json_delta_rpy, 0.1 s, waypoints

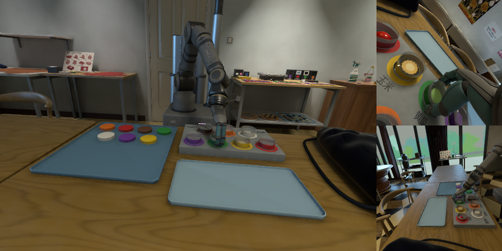R 516 167 39, 0 -3 -100, 100 1 0, 47, tips 13 9 104, 20 69 105, 6 68 105. Base. Camera 1076 102 299, -93 -6 -36, -9 100 4

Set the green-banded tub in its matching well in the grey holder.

{"arm": {"position": {"x": -0.2, "y": 0.5, "z": 2.0}, "rotation": {"roll": 0.0, "pitch": 0.0, "yaw": 0.7}, "grip": 0.65, "thumb": {"thumb_x": 0.1, "thumb_y": -3.0, "thumb_z": 0.1}, "index": {"index_x": 0.0, "index_y": 3.5, "index_z": 0.0}, "middle": {"middle_x": 0.0, "middle_y": 3.1, "middle_z": 0.0}}, "base": {"forward": -0.3, "left": -0.5, "turn_left": 0.0}}
